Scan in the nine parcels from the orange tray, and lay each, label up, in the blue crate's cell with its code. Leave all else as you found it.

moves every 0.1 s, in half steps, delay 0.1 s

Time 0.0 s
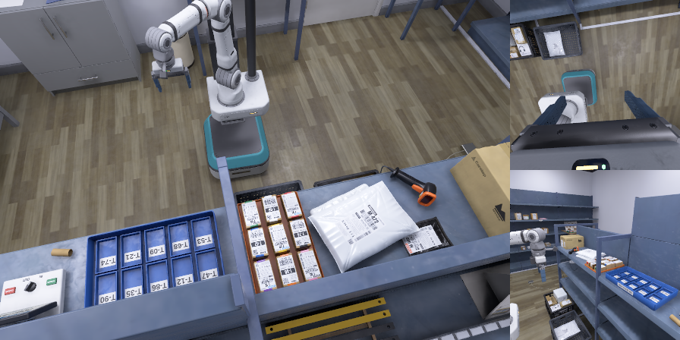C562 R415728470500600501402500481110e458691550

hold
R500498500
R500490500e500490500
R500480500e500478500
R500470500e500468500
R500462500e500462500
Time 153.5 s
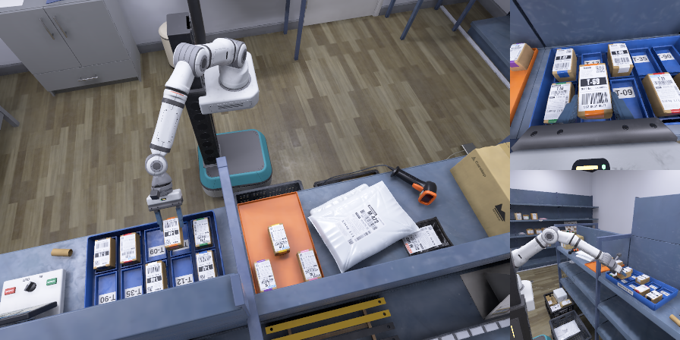C562 R426754329517567428403500478057e444674451

R502550500
R500546500
R500536502
R500520500498500500500
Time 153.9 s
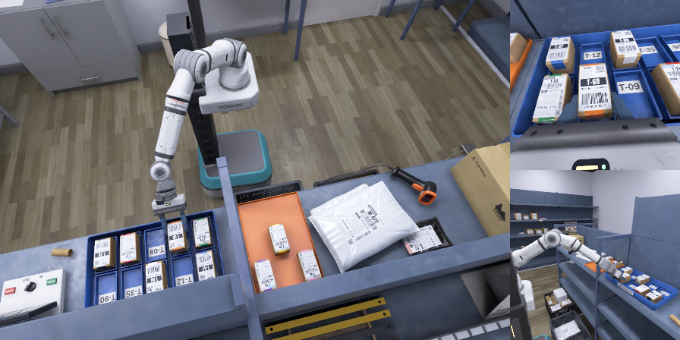C562 R427764329517567428403500477057e443678448

R500508500
hold
hold
R500500500500498500511
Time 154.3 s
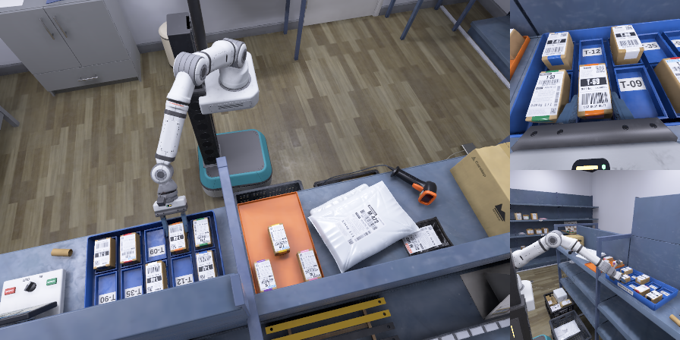C562 R427767329517566427403500478057e443679447

hold
hold
hold
R499490506
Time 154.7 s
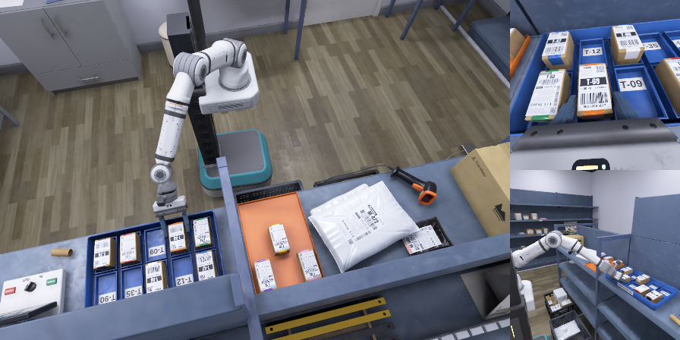C562 R427767329518567427403500477068e443680447

R497472517
R501448532
R512428551
R525420565500502502500
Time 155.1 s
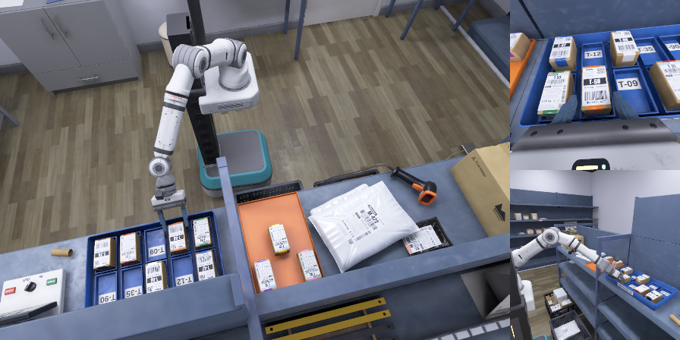C562 R427760334518566427403500477068e443674450

R536420573
R547424573
R551428575
R553434574
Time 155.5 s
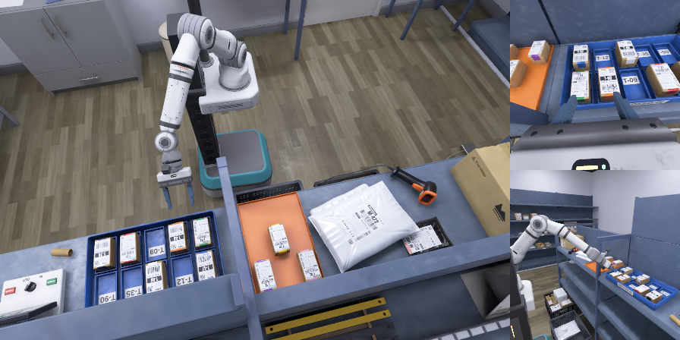C562 R435743349516566427402499478068e450656465

R557438576502500502500
R565444572
R570452569504500501500
R575462561506500501500
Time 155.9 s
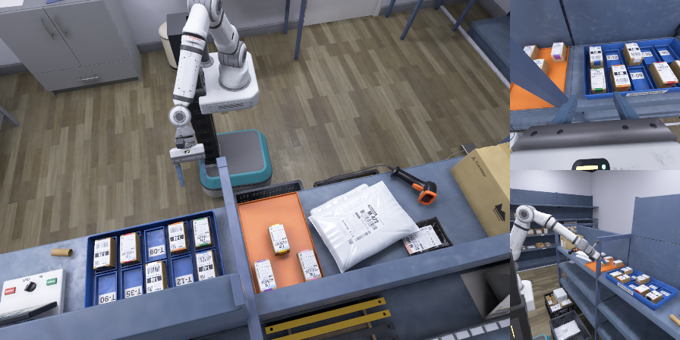C562 R448730364515567427402498478068e458643482

R579466550504502501500
R586470541504502501500
R593472533
R597476524502500502500
